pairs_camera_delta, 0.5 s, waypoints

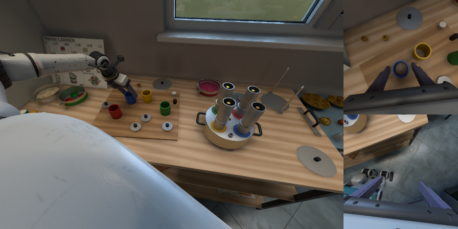R 400 258 108, 0 66 75, 81 44 -39, 128. L -248 -122 756, 17 36 92, 90 32 -29, 76. Base. Head 36 49. Camera 557, 0 -66 -75

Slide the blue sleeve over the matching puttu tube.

R: position x=+0 y=+0 z=+0 | L: position x=+0 y=+9 z=+9 | base forward=+0 left=+0 turn_left=+0.0 | head pan=-0.1 tilt=+0.0
